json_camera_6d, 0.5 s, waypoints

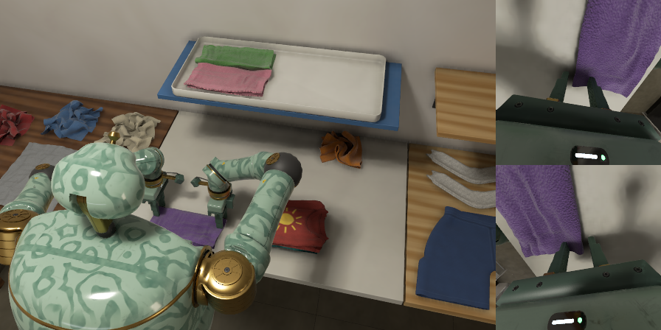R -84 177 1460, 1 75 67, 25 -65 72, 37. L -295 142 1501, 2 75 67, -24 65 -72, 36. Base. Camera 1217, -4 -67 -74
{"right": {"position": [-0.084, 0.177, 1.460], "rotation": [-0.968, -0.156, 0.195, 0.249, -0.648, 0.720], "gripper": 0.037}, "left": {"position": [-0.295, 0.142, 1.501], "rotation": [0.971, 0.146, -0.189, -0.238, 0.650, -0.722], "gripper": 0.036}, "base": [0.000, 0.000, 0.000]}

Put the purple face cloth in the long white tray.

{"right": {"position": [-0.085, 0.179, 1.460], "rotation": [-0.968, -0.156, 0.194, 0.249, -0.618, 0.745], "gripper": 0.029}, "left": {"position": [-0.295, 0.145, 1.501], "rotation": [0.971, 0.148, -0.186, -0.238, 0.619, -0.749], "gripper": 0.029}, "base": [-0.001, 0.000, 0.000]}
